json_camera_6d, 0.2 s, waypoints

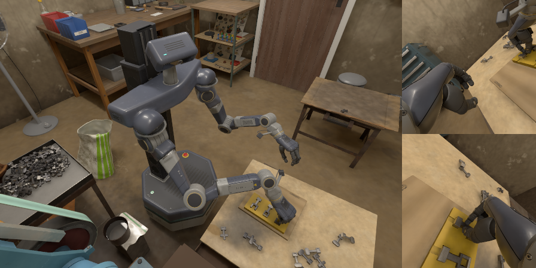R 369 376 970, 3 74 68, 76 42 -49, 0, tips 15 37 124, 16 57 126, 7 44 65, -9 40 58, -20 38 54. L 448 140 1087, 26 90 35, -52 -18 84, 27, tips 15 -26 124, 23 -67 125, 6 -68 125, -10 -41 66, -21 -39 60. Base. Camera 1424, -2 -74 -67
{"right": {"position": [0.369, 0.376, 0.970], "rotation": [0.644, -0.529, 0.553, 0.765, 0.421, -0.487], "gripper": 0.000, "thumb": [0.015, 0.037, 0.124], "index": [0.016, 0.057, 0.126], "middle": [0.007, 0.044, 0.065], "ring": [-0.009, 0.040, 0.058], "little": [-0.020, 0.038, 0.054]}, "left": {"position": [0.448, 0.140, 1.087], "rotation": [-0.813, 0.404, -0.420, -0.520, -0.177, 0.836], "gripper": 0.027, "thumb": [0.015, -0.026, 0.124], "index": [0.023, -0.067, 0.125], "middle": [0.006, -0.068, 0.125], "ring": [-0.010, -0.041, 0.066], "little": [-0.021, -0.039, 0.060]}, "base": [0.000, 0.000, 0.000]}

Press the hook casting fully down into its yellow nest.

{"right": {"position": [0.368, 0.377, 0.971], "rotation": [0.644, -0.529, 0.553, 0.765, 0.421, -0.487], "gripper": 0.000, "thumb": [0.017, 0.056, 0.118], "index": [0.019, 0.039, 0.118], "middle": [0.007, 0.044, 0.065], "ring": [-0.009, 0.040, 0.059], "little": [-0.020, 0.039, 0.054]}, "left": {"position": [0.448, 0.140, 1.087], "rotation": [-0.813, 0.404, -0.420, -0.520, -0.177, 0.836], "gripper": 0.027, "thumb": [0.015, -0.026, 0.124], "index": [0.024, -0.067, 0.125], "middle": [0.006, -0.068, 0.125], "ring": [-0.010, -0.041, 0.066], "little": [-0.021, -0.039, 0.060]}, "base": [0.000, 0.000, 0.000]}
